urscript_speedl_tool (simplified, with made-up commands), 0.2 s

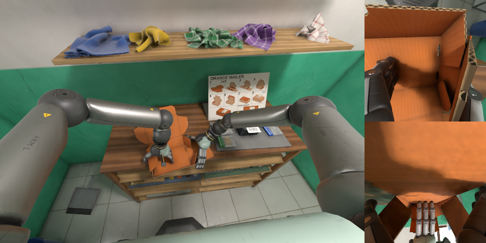R 44 699 385, -65 71 -26, 40 4 -91, 126, tips 0 -102 125, 23 102 129, 0 101 129, -23 101 130. L -129 674 329, -19 98 -3, -96 -19 -21, 122, tips 0 71 145, 23 -71 146, 0 -69 147, -23 -67 147. Base. Head -7 48. Camera 1507, 0 74 67, 100 0 0

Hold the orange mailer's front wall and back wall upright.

right: speedl(in_tool([-0.035, -0.008, 0.072, 0.00, 0.00, 0.00]), a=5)
right: rq_move(0)
right: set_thumb([0.000, 0.000, 0.000])
right: set_index([0.000, 0.000, 0.000])
right: set_middle([0.000, 0.000, 0.000])
right: set_ring([0.000, 0.000, 0.000])
left: speedl(in_tool([0.001, 0.002, 0.000, 0.00, 0.00, 0.00]), a=5)
left: rq_move(8)
left: set_thumb([0.000, 0.000, 0.000])
left: set_index([0.000, 0.007, 0.000])
left: set_middle([0.000, 0.000, 0.000])
left: set_ring([0.000, -0.005, -0.004])
set_base([0.000, 0.000, 0.00])
set_head([0.00, 0.00])
